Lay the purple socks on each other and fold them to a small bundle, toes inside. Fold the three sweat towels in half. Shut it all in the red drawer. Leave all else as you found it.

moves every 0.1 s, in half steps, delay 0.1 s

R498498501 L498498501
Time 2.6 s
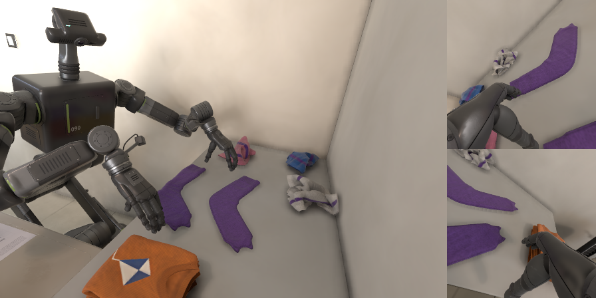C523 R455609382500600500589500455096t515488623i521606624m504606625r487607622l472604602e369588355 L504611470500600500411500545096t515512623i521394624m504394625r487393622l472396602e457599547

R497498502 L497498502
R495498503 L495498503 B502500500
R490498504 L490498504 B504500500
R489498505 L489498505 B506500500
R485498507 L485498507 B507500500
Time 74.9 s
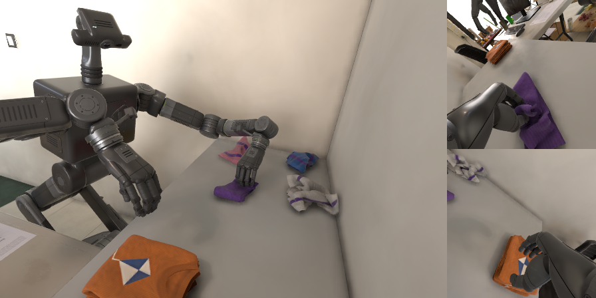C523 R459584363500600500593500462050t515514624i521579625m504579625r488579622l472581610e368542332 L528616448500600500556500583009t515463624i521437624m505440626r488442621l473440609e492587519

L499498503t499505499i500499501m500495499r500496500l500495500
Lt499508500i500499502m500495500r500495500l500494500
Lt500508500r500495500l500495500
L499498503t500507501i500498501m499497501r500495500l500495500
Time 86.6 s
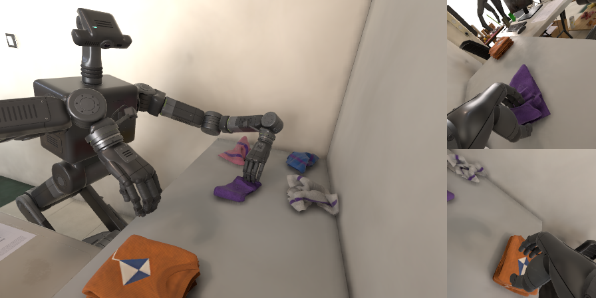C523 R459584363500600500593500462050t515514624i521579625m504579625r488579622l472581610e368542332 L536615459500600500552500585045t515483624i521424626m504424626r488423622l472421610e493585522

L498508501e500498504
L498506501
hold
hold
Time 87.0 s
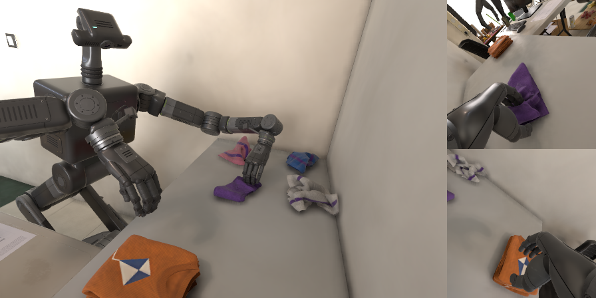C523 R459584363500600500593500462050t515514624i521579625m504579625r488579622l472581610e368542332 L536617459500600500552500585045t515483624i521424626m504424626r488423622l472421610e493585523

hold
Lt500499500i500502500m500502500r500501500
Lt500497500r500506500l500505500
Lt500499500i500501500r500504500l500502500
Li500501500r500504500l500504500
Lt500494499i500504499m500502499r500505500l500505500
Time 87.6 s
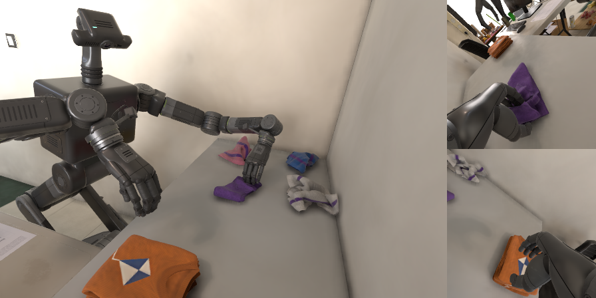C523 R459584363500600500593500462050t515514624i521579625m504579625r488579622l472581610e368542332 L536617459500600500552500585041t515482624i521425626m504425626r488427622l472424610e493585523

Lt500497500i500503500m500503500r500501500l500502500
Lt500495500i500503500r500503500l500504500
Lt500501500i500499500m501500500r500499500l500499500
Lt500497500i500502500m500501500r500502500l501502500
Lt500491498i500505499m500503499r500504500l501504500
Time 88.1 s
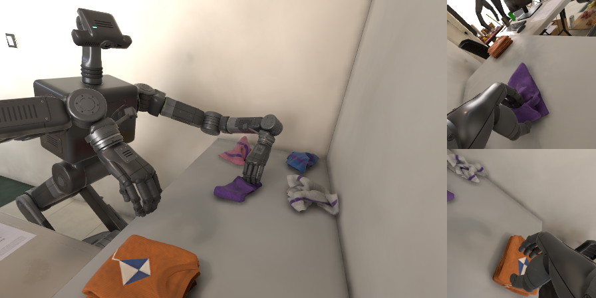C523 R459584363500600500593500462050t515514624i521579625m504579625r488579622l472581610e368542332 L536617459500600500552500585035t515478624i521428625m504427625r488430622l472428610e493585523

Lt501484497i500509499m500505499r500504500
Lt501484496i500509498m500506498r500503500
Lt501489497i500507499m500505499r500503500l500503500
Lt501493498i500505499m500505499r500503500l500503500
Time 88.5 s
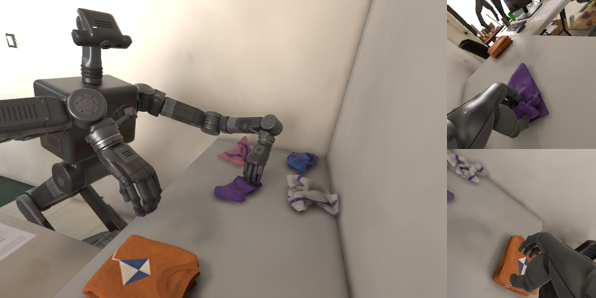C523 R459584363500600500593500462050t515514624i521579625m504579625r488579622l472581610e368542332 L536617459500600500552500585013t516463621i521437624m504433624r488434622l473432610e493585523

Li500504499r500504500l500504500
Lt500497500m500503500r500503500
Lt500497500i500503500r500503500l500503500
Li500503500m500503501
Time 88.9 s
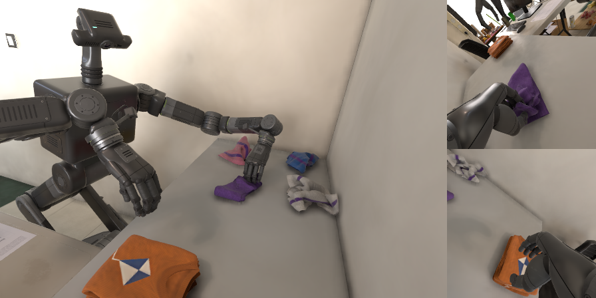C523 R459584363500600500593500462050t515514624i521579625m504579625r488579622l472581610e368542332 L536617459500600500552500585004t516458620i521440623m504437624r488438622l473436610e493585523

Lt500496499i500504500m500503500r500502500l500502500
Lt500495499i500505499m500503500r500503500l500503500
Lm500503499r500503500l500503500
Lt500494498i500506498r500503500l500503500
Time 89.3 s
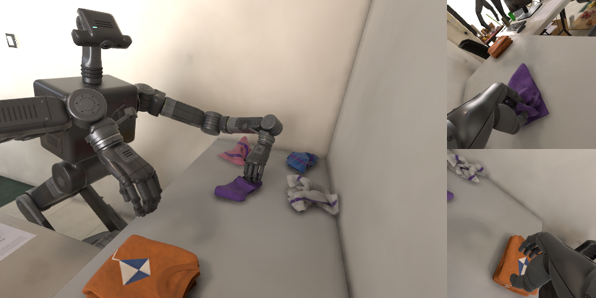C523 R459584363500600500593500462050t515514624i521579625m504579625r488579622l472581610e368542332 L536617459500600500552500585002t516457621i521441624m504440624r488442622l473440610e493585523

Lm500503499
Lt500494498r500502500l500502500
hold
Li499507498m500502500
Lt500494498
Lt500493498r500501500
Lm500502499l500501500
Li500508498m500503499r500501500
Lt501492497r500501500l500502500
Lr500501500
Lr500502500
